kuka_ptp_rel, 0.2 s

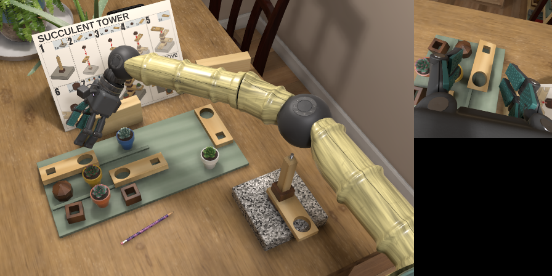R joints 92 3 77 43 142 65 -60, 958 212 144, -12 67 -73, 99 0 -16, 76. Torso joints 577. Camera 94 272 1123, 56 -29 -78, -43 -90 2

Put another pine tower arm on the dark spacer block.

PTP_REL {A1 -1.47, A2 -4.20, A3 0.35, A4 -4.59, A5 -0.39, A6 0.29, A7 -0.03}
